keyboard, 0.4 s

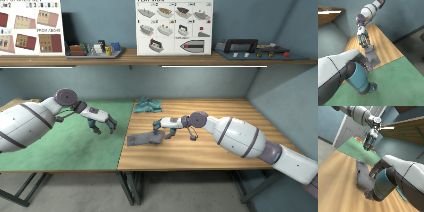R 13 572 473, -35 93 12, -88 -37 28, 50, tips 21 23 153, 30 93 154, 5 93 154. L -307 523 456, 3 100 1, -99 3 -15, 44, tips 21 -26 153, 30 -91 155, 6 -90 155. Base. Head 0 37. Camera 1402, 0 60 80, 100 0 0

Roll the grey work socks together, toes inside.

R> a1 f12
